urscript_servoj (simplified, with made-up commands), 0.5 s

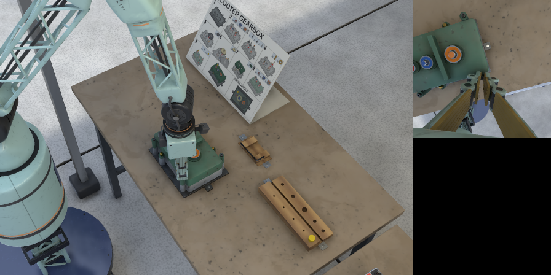R joints 36 33 135 1 12 167, 463 -311 110, 0 1 -100, -41 -91 0, 7. Torso joints 154. Camera 6 -1146 1547, 33 50 -80, 84 -55 0
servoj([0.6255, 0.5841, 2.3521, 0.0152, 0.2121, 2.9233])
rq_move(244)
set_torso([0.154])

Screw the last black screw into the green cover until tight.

servoj([0.6265, 0.5860, 2.3492, 0.0363, 0.2155, 2.7834])
rq_move(229)
